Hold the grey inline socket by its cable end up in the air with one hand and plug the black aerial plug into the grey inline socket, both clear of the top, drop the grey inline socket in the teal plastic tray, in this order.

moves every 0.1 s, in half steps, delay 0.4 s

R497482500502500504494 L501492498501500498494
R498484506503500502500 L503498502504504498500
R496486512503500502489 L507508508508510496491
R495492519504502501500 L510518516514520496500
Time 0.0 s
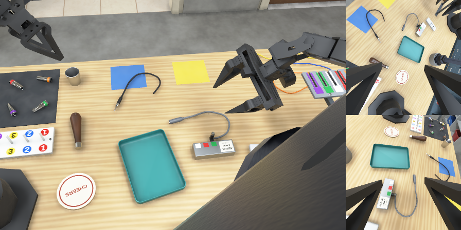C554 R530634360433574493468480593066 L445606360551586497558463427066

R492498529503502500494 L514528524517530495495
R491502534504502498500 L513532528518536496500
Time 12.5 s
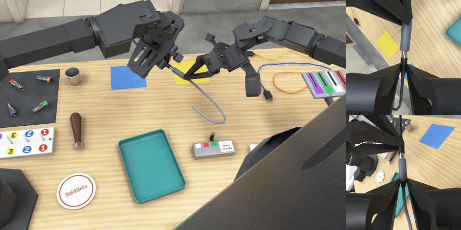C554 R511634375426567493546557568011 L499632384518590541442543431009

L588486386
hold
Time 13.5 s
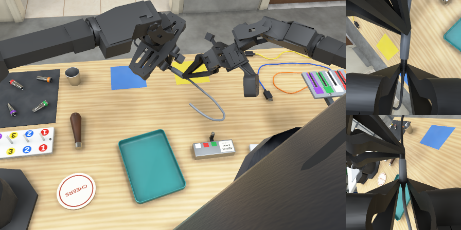C554 R510633375425565494546560565011 L500632383520590539443543430009

hold
R498468496 L487474520505496497500
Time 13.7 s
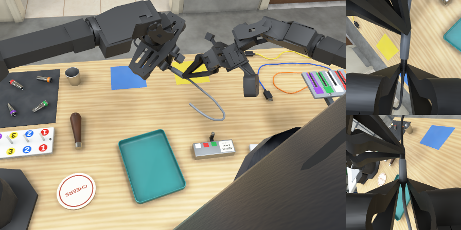C554 R510633376424565494546560565011 L500632383520590539443543430009

R496464499503500505500 L498478506502498494500
L500478503
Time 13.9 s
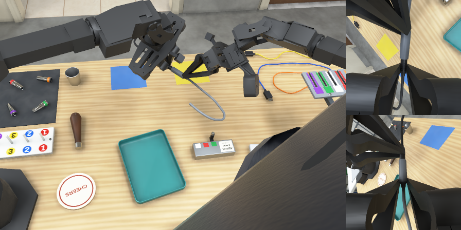C554 R510633376424565494546560565011 L500632383520590539443543430009

hold
R496464502
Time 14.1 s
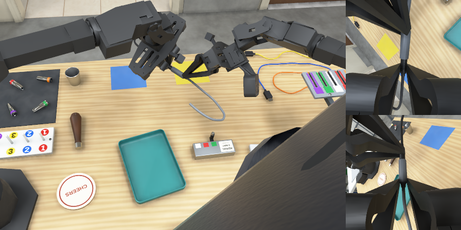C554 R510633376424565494546560566011 L500632383519590539442543431009

L500478503502500494500
hold
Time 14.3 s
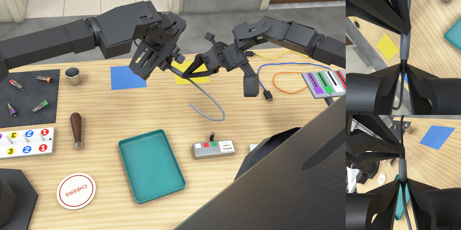C554 R510633375425565494546560566011 L500632383520590539442543431009

hold
L500478503504500495527
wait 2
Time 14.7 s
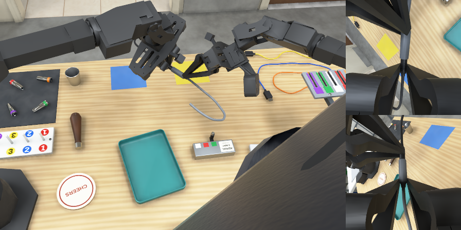C554 R510633375425566494547560565011 L500632383520590539443543430009

hold
hold
hold
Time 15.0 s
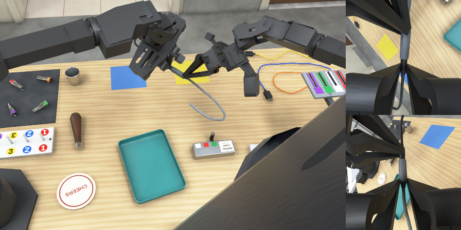C554 R510633375425566494547560565011 L500632383520590539443543430012

L499474502
L496452492505500494500
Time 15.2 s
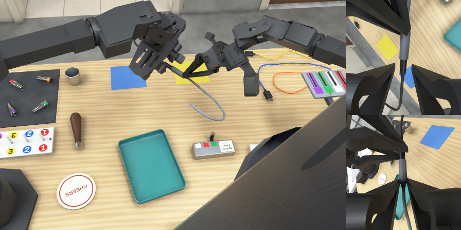C554 R510633375425566494547560565011 L500632383520590539443543430030

L490428480505502491500
L475410467500504487500
R495466496 L458402462496508482500
R492468481505500507500 L449416468492510478500
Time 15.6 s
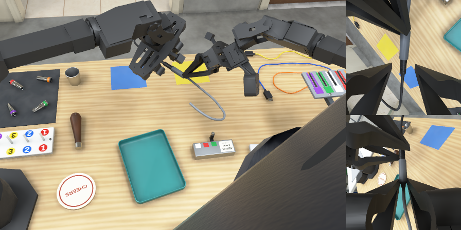C554 R510633375425566494547560565011 L500632383520590539443543430036

R485472458506498505500 L446438478490508477500
R477482426508496503500 L454454487492506478500
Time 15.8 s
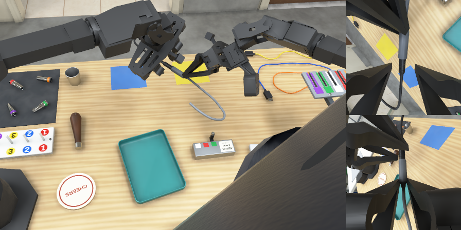C554 R510633375425566494546560565011 L499631382519590539443542430036

R470488400509492502500 L465464490496506482500
R464494388508490499500 L477470490498504486500
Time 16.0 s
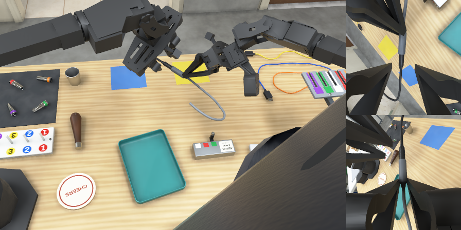C554 R510633375425566494546560565011 L497625379523590537442544431036

R461502385508488496500
R460518392508486493500
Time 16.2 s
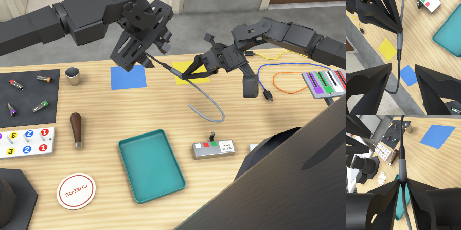C554 R509634374425566494547559565011 L493621377528590533442544431036

R459538397507486491500 L495478496
R461558408507486491500
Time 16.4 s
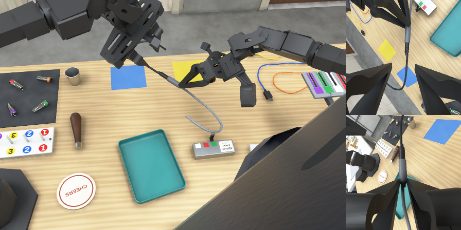C554 R507636367426567493546558567011 L490619376533589530443544431036

R465582419506486489500
R473596438505486491500
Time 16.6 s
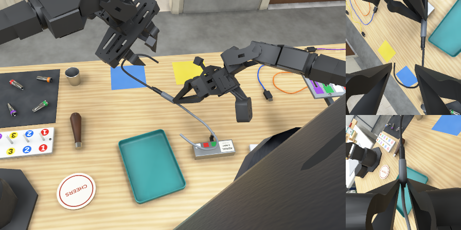C554 R504639358428569491546556569011 L489619376534589529443544431036

R481600460503488492500
R489598479504490495500
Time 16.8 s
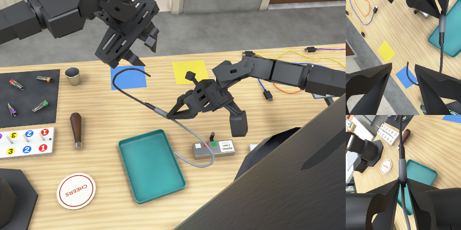C554 R501642349431571489544554572011 L489619376535589529444544430036

R495588491502494497500
R498572496502498497500
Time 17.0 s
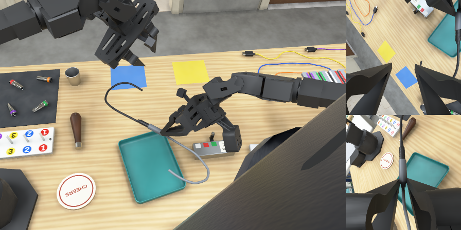C554 R498649342434574488543551574011 L489619375535589529444544430036

R497556498501500498500
R497540495500500500500
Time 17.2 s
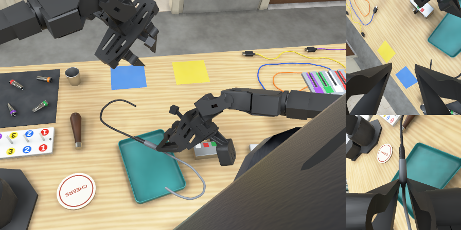C554 R496658337437576486541549577011 L489619375535589529444544430036

R495526493
R495512496
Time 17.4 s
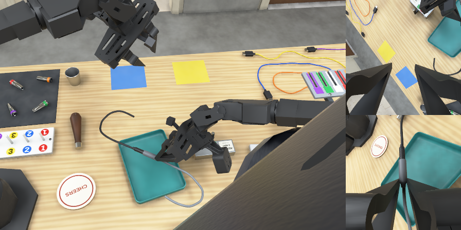C554 R496666336438577485540547579011 L489619375535589529444544430036

R495502496
hold
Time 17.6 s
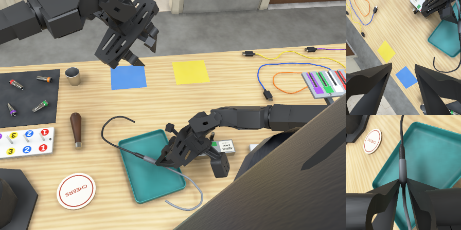C554 R496672336440578485541546579011 L489619375535589529444544430036

hold
hold
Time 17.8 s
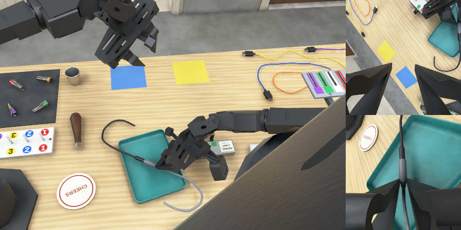C554 R496675336440578485540546579011 L489619375535589529444544430036

hold
hold
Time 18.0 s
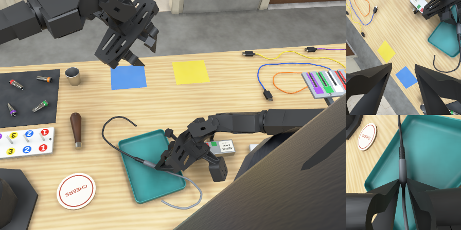C554 R496676336440578485540547579011 L489619375535589529444544430036

hold
hold
hold
R497494498500500503517
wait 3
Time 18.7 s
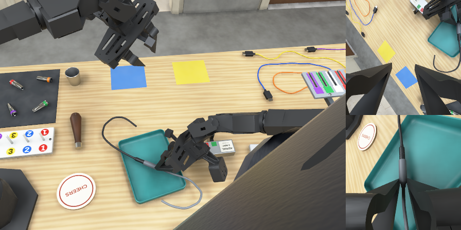C554 R496676336440578485540547579011 L489619375535589529444544430036

R499474502500500503512
R501440508503500505500
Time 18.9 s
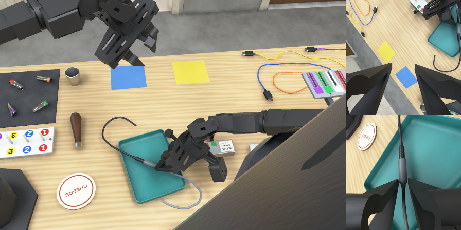C554 R496676336440578485540547579019 L489619375535589529444544430036

R510406510
R519374515505502509500
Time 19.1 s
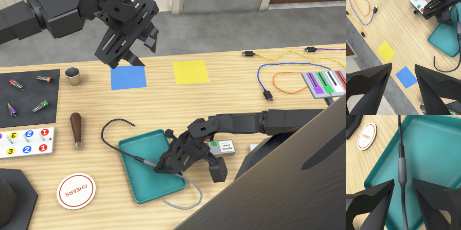C554 R496677336439578485540547579028 L489619375535589529444544430036

R529360515
R537366514
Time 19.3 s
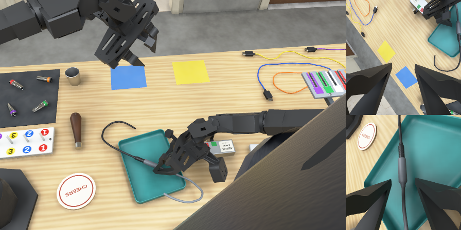C554 R496677336440578484540547579040 L489619375535589529444544430036

R539374513
R533380513504500508500
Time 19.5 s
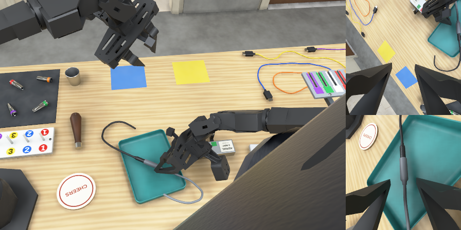C554 R497672336440579484541546579040 L489619375535589529444544430036

R526394513
R520412510
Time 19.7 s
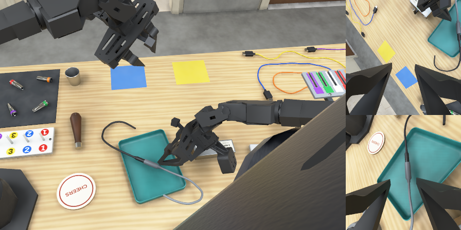C554 R500664337439578485540546579040 L489619375535589529444544430036

R513430510
R504442508
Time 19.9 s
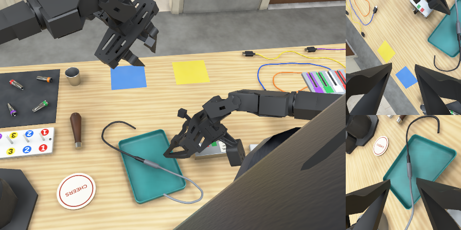C554 R503656338439578485540546579040 L489619375535589529444544430036

hold
hold
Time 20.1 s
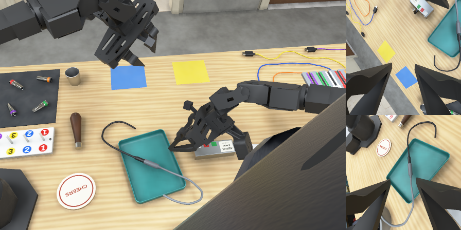C554 R505651338439578485540546579040 L489619375535589529444544430036

hold
R488486503501500508500
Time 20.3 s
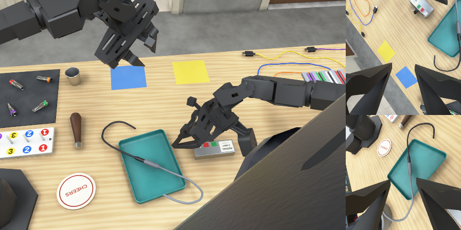C554 R507649339439578485540546579040 L489619375535589529444544430036

R476518501499500507500
R464554500495498506500
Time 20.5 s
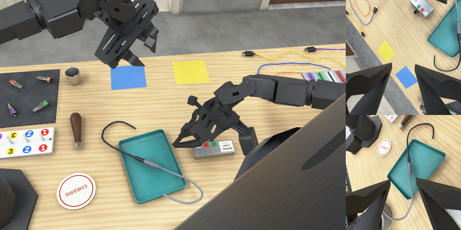C554 R507648339440578485540546579040 L489619375535589529444544430036

R458584498491498505500
R452588493491496505500
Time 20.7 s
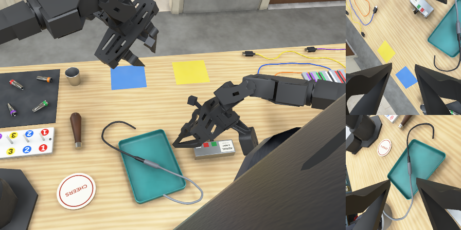C554 R507648339440578485540546579040 L489619375535589529444544430036

R445584492493498505490
R446568491
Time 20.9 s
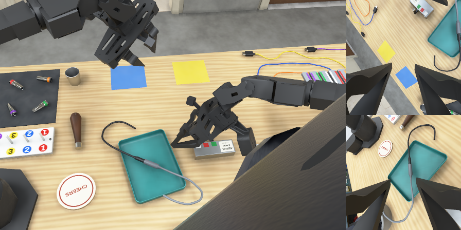C554 R505650339438577485539547579040 L489619375535589529444544430036

R452548490
R461528492
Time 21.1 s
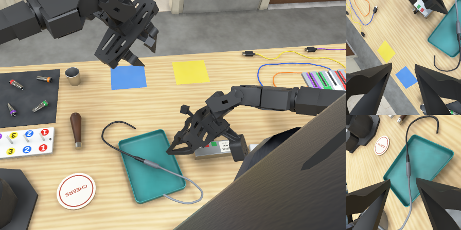C554 R503659339439577482538549578040 L489619375535589529444544430036

R467512497
R474500500
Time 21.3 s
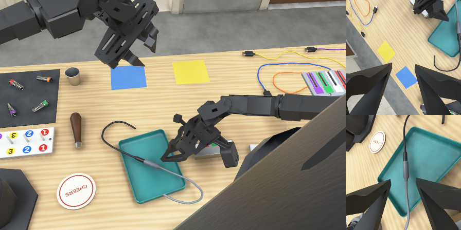C554 R500667338439577479537551578034 L489619375535589529444544430036

hold
hold
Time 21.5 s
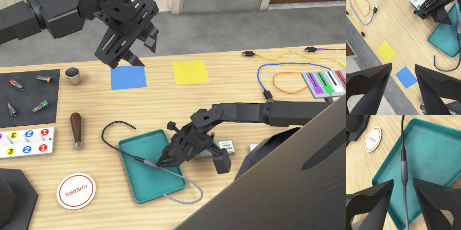C554 R497673337439577479537551577030 L489619375535589529444544430036

R486482502501500506470
hold
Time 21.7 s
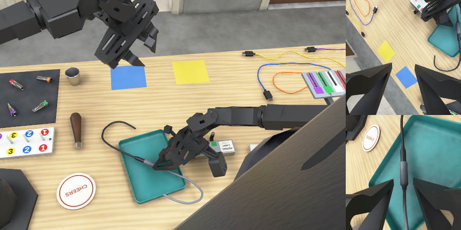C554 R495675337439577479538551577030 L489619375535589529444544430036

hold
R489482501502500504500
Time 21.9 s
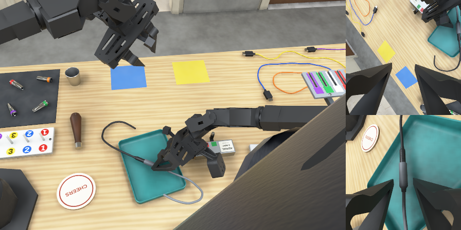C554 R495676337439576479538551577030 L489619375535589529444544430036

hold
hold
